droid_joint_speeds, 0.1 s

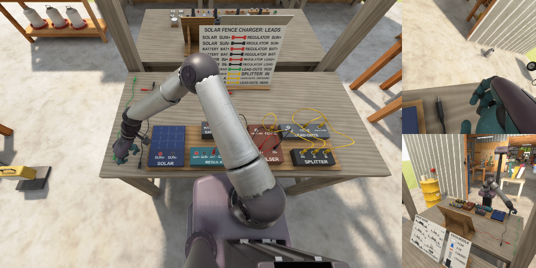R joints -29 64 37 84 8 37 -95, 276 482 900, 0 0 -100, -72 69 0, 16, tips 17 25 106, 17 69 107, 6 44 74, -10 40 66, -21 39 60. Torso joints 776. Base. Head 0 62. Camera 7 156 1642, 47 0 -88, 0 -100 0

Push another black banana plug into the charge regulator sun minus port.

[0.08, 0.13, 0.02, 0.27, -0.06, -0.27, -0.16, 0.83, 0.000, 0.000, 0.000, 0.000, 0.000, 0.000, 0.000, 0.000, 0.000, 0.000, 0.000, 0.000, 0.000, 0.000, 0.000, 0.000, 0.000, 0.000, 0.00, 0.00, 0.00]
